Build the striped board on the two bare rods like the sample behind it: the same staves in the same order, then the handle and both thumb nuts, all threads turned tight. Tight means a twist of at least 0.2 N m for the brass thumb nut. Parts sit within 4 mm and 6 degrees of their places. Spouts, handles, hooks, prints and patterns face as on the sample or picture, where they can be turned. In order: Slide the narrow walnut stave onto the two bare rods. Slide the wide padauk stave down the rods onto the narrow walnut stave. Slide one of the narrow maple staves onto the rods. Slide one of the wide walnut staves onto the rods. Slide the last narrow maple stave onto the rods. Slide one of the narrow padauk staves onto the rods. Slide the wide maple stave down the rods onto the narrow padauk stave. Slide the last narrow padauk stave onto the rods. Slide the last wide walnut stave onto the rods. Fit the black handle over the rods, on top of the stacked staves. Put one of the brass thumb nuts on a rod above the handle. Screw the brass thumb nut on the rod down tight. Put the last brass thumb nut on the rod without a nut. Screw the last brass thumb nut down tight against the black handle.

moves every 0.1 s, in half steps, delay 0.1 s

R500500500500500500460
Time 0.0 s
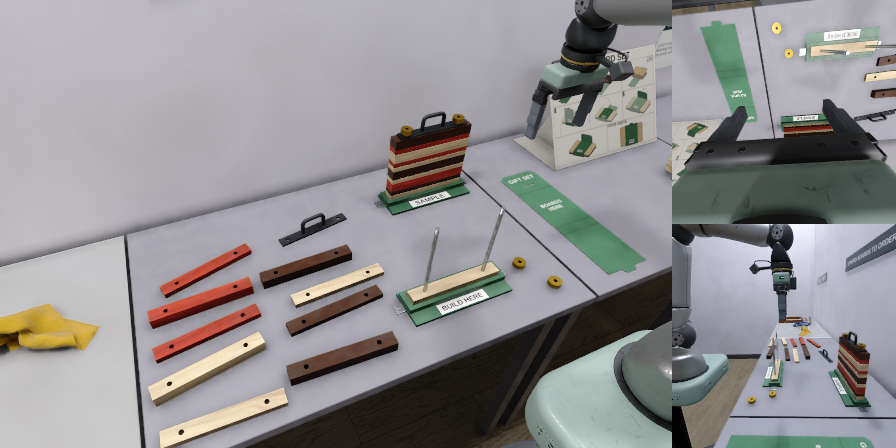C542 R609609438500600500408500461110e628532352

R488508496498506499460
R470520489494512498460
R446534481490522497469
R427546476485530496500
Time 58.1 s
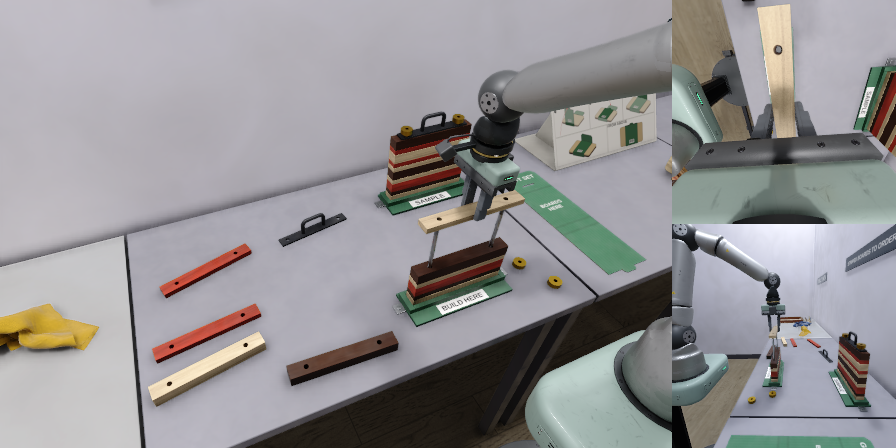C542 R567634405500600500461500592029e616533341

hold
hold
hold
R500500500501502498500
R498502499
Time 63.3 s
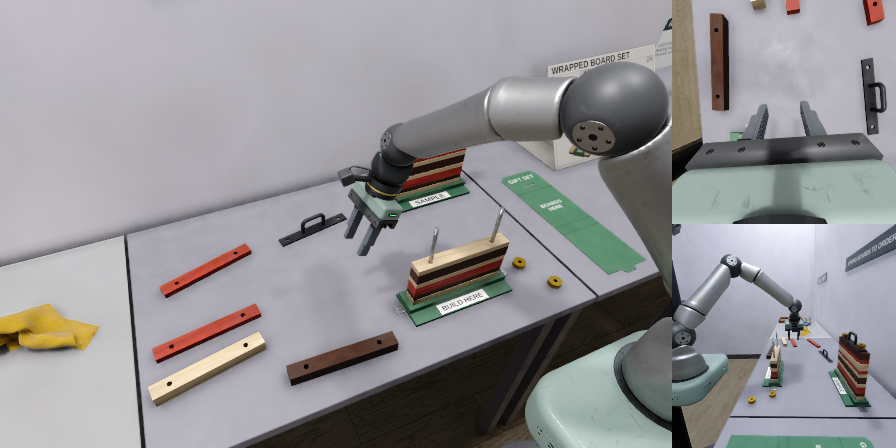C542 R509658407464591480453501588046e578555359

R397520462493498518500
R398520463492498516500
R397520462490498518500
R398518460490498518500
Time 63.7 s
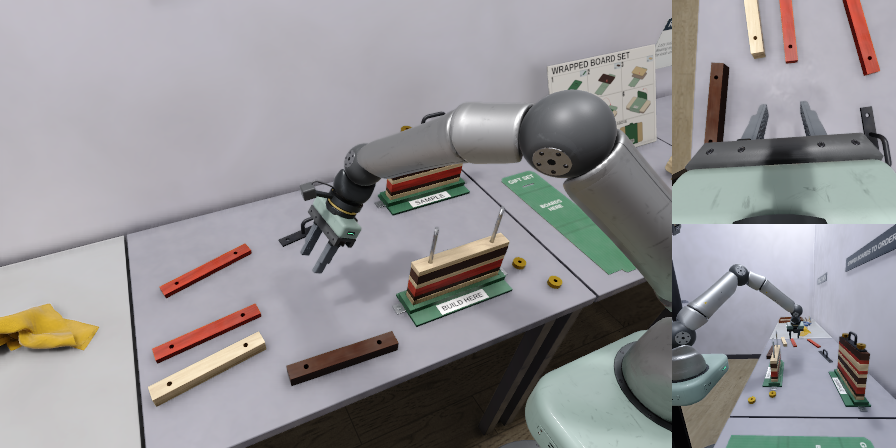C542 R486663399453584474452500588046e570564361

R398518460492498516500
R400520462492498516500e461558504
R402526461492500516500
R410532465493500515500
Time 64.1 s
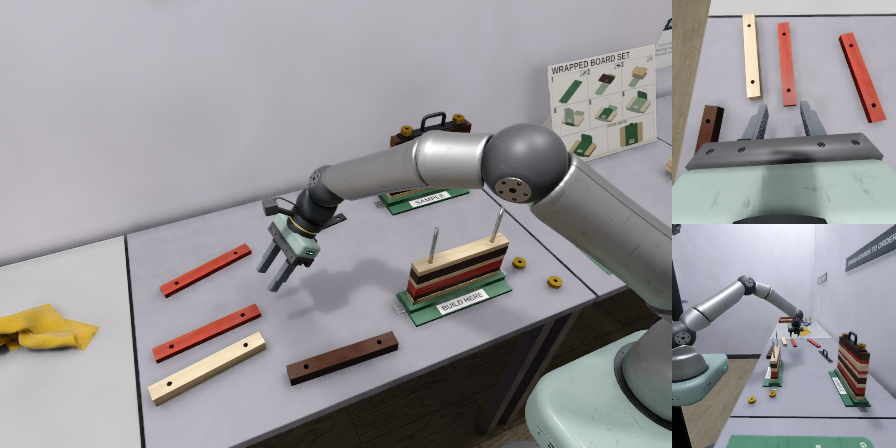C542 R462667390443575467450500587046e559579363

R435538475494500511500
R463540485498500506500
R484530492499500504500
R494516498
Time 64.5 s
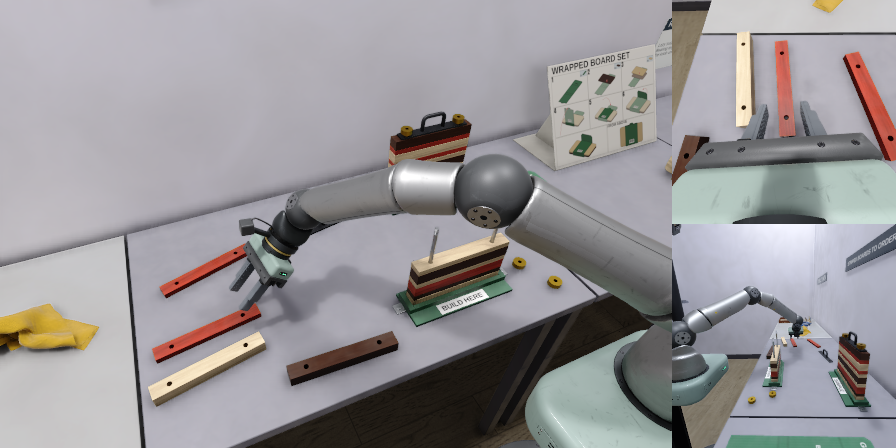C542 R452674386439571464450500586046e555588365

hold
R501502498
hold
hold
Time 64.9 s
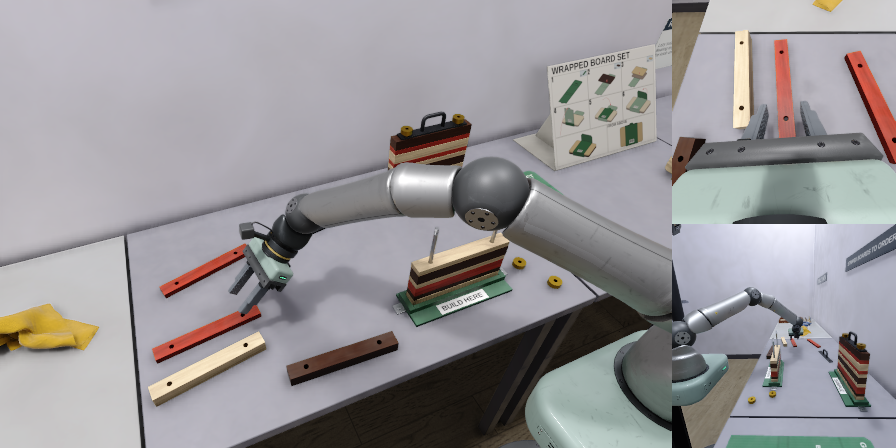C542 R452676386439571464450500586046e555590365

R500518500
R500538500
R500548500
R500546500
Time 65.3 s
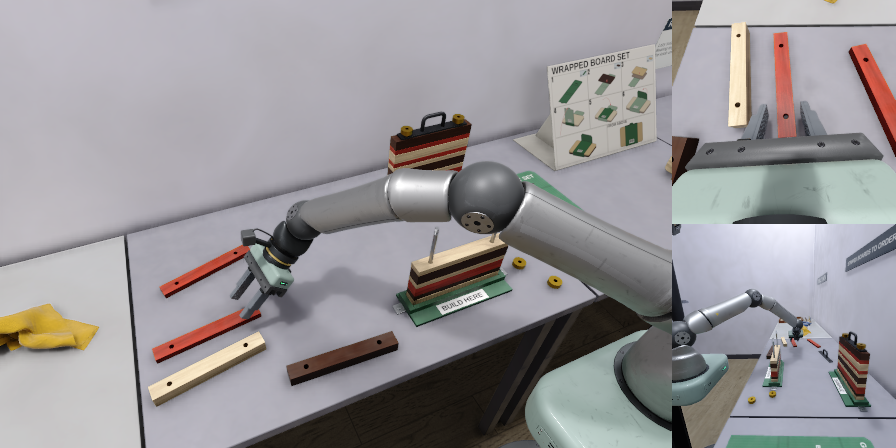C542 R452682386439571464450500586046e554593367

R500538500
R500524500
R500512500
hold
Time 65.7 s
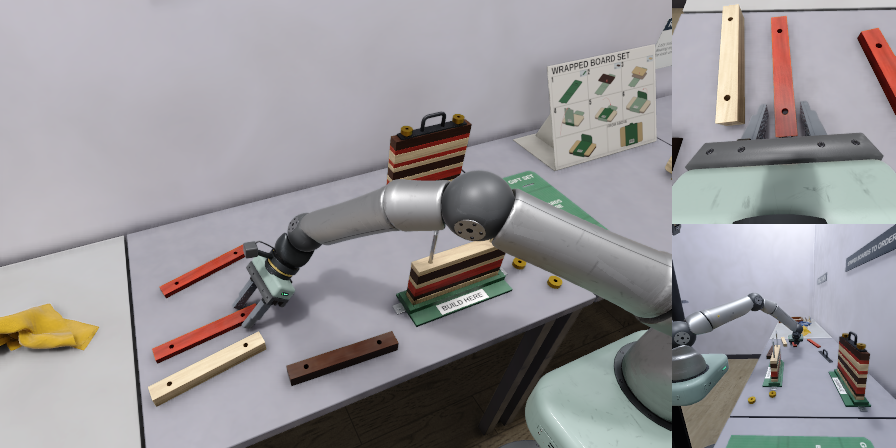C542 R452688386439571464450500586046e553597368

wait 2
R502500501500500500460
R502500501500500500460
R500498500500500500460
R500498500500500500490
